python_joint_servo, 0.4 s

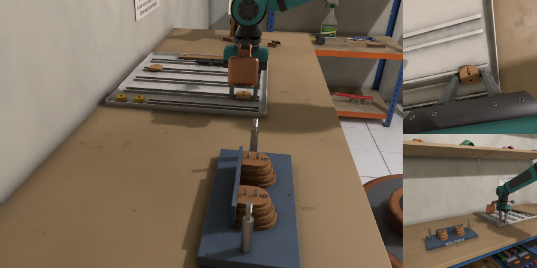R joints -2 2 112 0 66 -90, 647 20 825, 0 0 -100, -100 -3 0, 52. Camera 589 957 1213, 16 -86 -48, -98 -18 1
arm.servo_j([-0.035, 0.033, 1.957, -0.003, 1.150, -1.563])
arm.gripper.move(0.052)

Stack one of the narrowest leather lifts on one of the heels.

arm.servo_j([-0.036, 0.032, 1.956, -0.002, 1.152, -1.563])
arm.gripper.move(0.036)
